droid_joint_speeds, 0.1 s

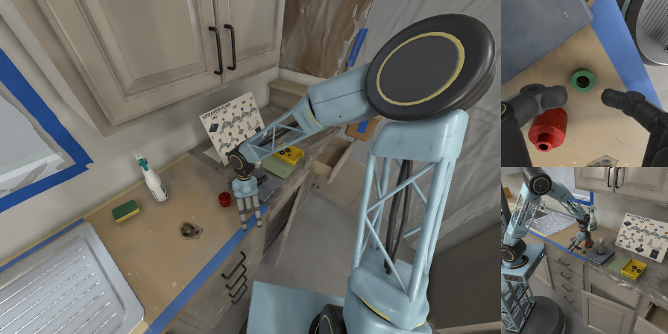R joints 1 27 46 122 -29 42 -140, 481 319 959, -1 0 -100, -91 -41 0, 39, tips 0 -32 157, 30 124 157, 0 30 160, -30 124 157. Torso joints 484. Base. Head 10 44. Camera 21 217 1640, 71 12 -70, 17 -99 0

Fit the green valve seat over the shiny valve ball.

[-0.06, 0.06, -0.06, 0.01, -0.07, -0.05, 0.05, 0.75, 0.000, 0.000, 0.000, 0.000, 0.000, 0.000, 0.000, 0.000, 0.000, 0.000, 0.000, 0.000, -0.001, 0.000, 0.000, 0.00, 0.00, 0.00]
